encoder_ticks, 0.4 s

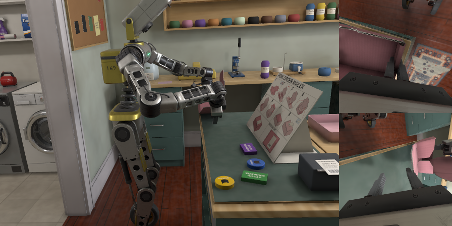R joints 34 52 -36 95 98 -79 22, 436 -206 948, -1 66 -75, -2 75 66, 57. L joints 52 39 -66 101 73 -76 56, 427 93 900, 1 -36 -93, -3 93 -36, 9. Torso joints 480. Base. Camera 323 -1507 1375, -7 95 -30, 100 6 -5
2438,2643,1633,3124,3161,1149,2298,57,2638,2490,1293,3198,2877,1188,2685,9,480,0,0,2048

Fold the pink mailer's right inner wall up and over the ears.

2442,2574,1606,3152,3126,1188,2362,58,2717,2400,1216,3169,2814,1064,2785,0,479,0,0,2048
